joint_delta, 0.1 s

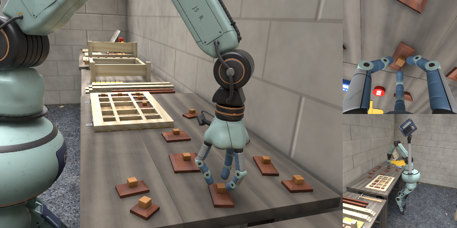R joints 32 37 100 7 36 -23, 415 -275 48, 0 0 -100, 97 -24 0, 34, tips 0 -25 147, 22 13 146, -22 13 146. Torso joints 270. Base. Camera 125 -785 388, 29 90 -32, 96 -29 4

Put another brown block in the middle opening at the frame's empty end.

R499515500504484497497t500502499i497498499m503499499 B500500500
